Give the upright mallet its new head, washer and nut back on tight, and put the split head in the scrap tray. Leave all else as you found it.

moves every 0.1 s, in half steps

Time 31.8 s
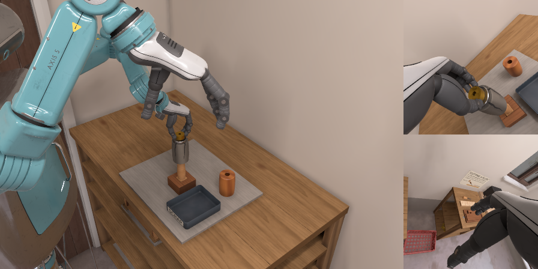C536 R492585377500600500599500487096t515488623i521606624m504606625e427592360 L480691514500600499419499442024t515474624i524435625m506435625e428629562

L500500500502386500500
Re500502502 L500502500502386502500e569478426
L500502500500386502500e554460428
L500500500502406502500t502492498i499504499m500503499e538466443
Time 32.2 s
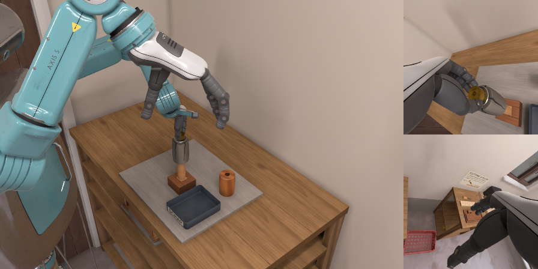C536 R492585377500600500599500487096t515488623i521606624m504606625e427592360 L480691514501600500498500400024t515474624i524435625m506435625e442624547

L500500500502446502500t501500500i500499500m500501500
Lt500501500m500499500
L498502500500502500500t500502500i500498500m500498500
L500502500500532500500t500502500i500498500m500498500
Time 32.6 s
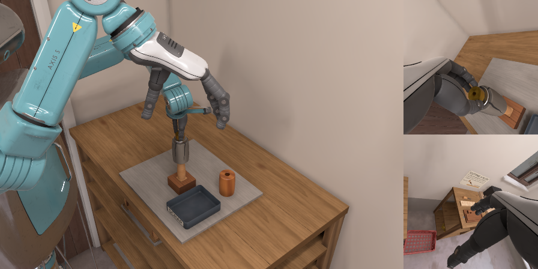C536 R492585377500600500599500487096t515488623i521606624m504606625e427592360 L480691514500600501521501402028t515476624i524433626m506433625e445622543

L500500500498574502500t500502500i500497500m500497500e475490531
L500500500498602502500t500505500i500494500m500493500
L498500500500612500500m500494500e446490560
L498500500500612500500t500502500
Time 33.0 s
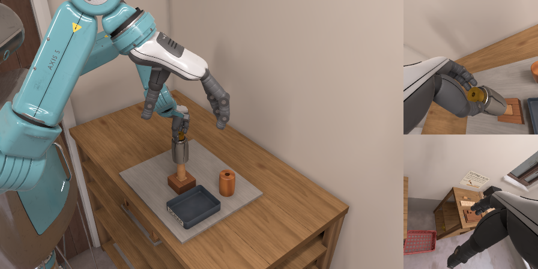C536 R492585377500600500599500487096t515488623i521606624m504606625e427592360 L480691514500600500457500410037t515480624i524428626m506427625e437621552

L500500498498612500500
L500500500498612500500
L500500502500612500500
L500500502500608500500
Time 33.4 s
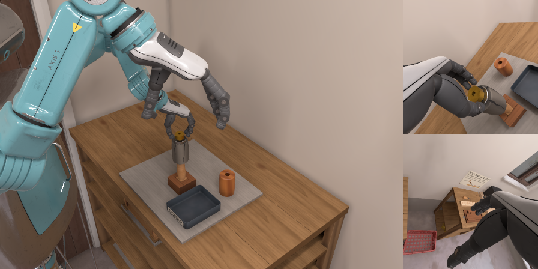C536 R492585377500600500599500487096t515488623i521606624m504606625e427592360 L480691514499600500408499461039t515480624i524426626m506426625e419626567

L500500500498602500500
L500500500498596500500
L502500502498588500500
L502500502500582500500
